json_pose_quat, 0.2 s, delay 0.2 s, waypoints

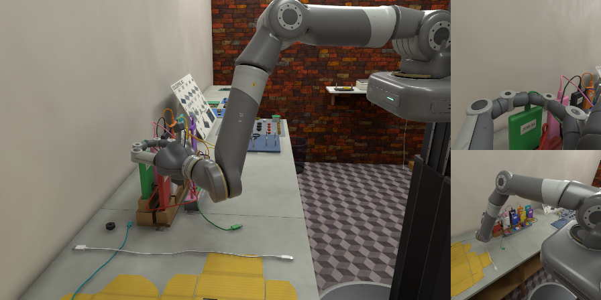R 802 49 1027, 78 -62 12, -62 -78 -2, 0, tips 0 -7 158, 30 125 156, 0 13 160, -30 122 160. Base. Camera 583 951 1338, 0 -94 -34, -100 1 -1
{"arm": {"position": [0.802, 0.049, 1.027], "rotation": [0.238, 0.623, -0.226, 0.710], "gripper": 0.000, "thumb": [0.000, -0.007, 0.158], "index": [0.030, 0.125, 0.156], "middle": [0.000, 0.013, 0.160], "ring": [-0.030, 0.122, 0.160]}, "base": [0.000, 0.000, 0.000]}

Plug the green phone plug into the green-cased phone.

{"arm": {"position": [0.802, 0.049, 1.017], "rotation": [0.238, 0.629, -0.229, 0.704], "thumb": [0.000, -0.001, 0.154], "index": [0.030, 0.125, 0.157], "middle": [0.000, 0.004, 0.155], "ring": [-0.030, 0.126, 0.156]}, "base": [0.000, 0.000, 0.001]}
